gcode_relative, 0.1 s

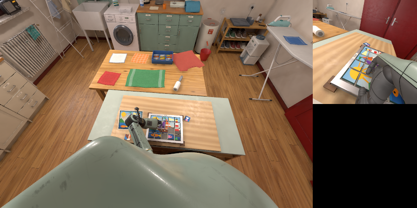R 363 389 33, 26 23 -94, 66 -75 -1, 29, tips 22 23 129, 22 88 131, 8 54 77, -13 50 68. Base. Head 46 55. Camera 80 52 952, 39 41 -82, 72 -69 0

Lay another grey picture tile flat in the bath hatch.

G91 G1 X0.0 Y0.0 Z4.1 A0.0 B0.0 C0.0 S30.2
